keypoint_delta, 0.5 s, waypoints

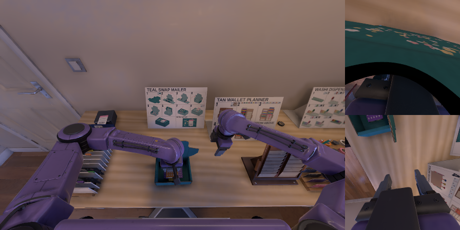R 219 542 271, 0 100 0, -3 0 100, 65. L -6 616 191, -1 100 -1, 100 1 4, 55. Base. Head 0 48. Camera 714, 0 74 67, 100 0 0

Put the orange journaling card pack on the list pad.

R499500500 L508553507496499501508500502 B500500500 E500500
